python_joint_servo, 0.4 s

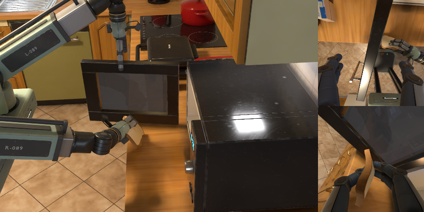R joints -19 68 17 81 -47 -64, 511 178 83, 32 87 -36, 65 7 75, 5, tips 0 -10 145, 12 11 146, -12 11 146. L joints 17 115 93 0 -115 73, 495 304 306, 0 0 -100, 0 -100 0, 126, tips 0 75 145, 12 -74 147, -12 -74 147. Torso joints 715. Camera 591 -953 904, 3 84 -55, 100 -5 -3
right.servo_j([-0.338, 1.191, 0.017, 1.409, -0.814, -1.121])
right.gripper.move(0.005)
right.move_thumb(0.000, -0.010, 0.145)
right.move_index(0.012, 0.011, 0.146)
right.move_middle(-0.012, 0.011, 0.146)
left.servo_j([0.291, 2.006, 0.093, 0.000, -2.006, 1.280])
left.gripper.move(0.126)
left.move_thumb(0.000, 0.075, 0.145)
left.move_index(0.012, -0.074, 0.147)
left.move_middle(-0.012, -0.074, 0.147)
torso.move(0.715)

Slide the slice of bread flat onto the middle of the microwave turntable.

right.servo_j([-0.337, 1.276, 0.023, 1.339, -0.771, -0.747])
right.gripper.move(0.003)
right.move_thumb(0.000, -0.009, 0.145)
right.move_index(0.012, 0.010, 0.146)
right.move_middle(-0.012, 0.010, 0.145)
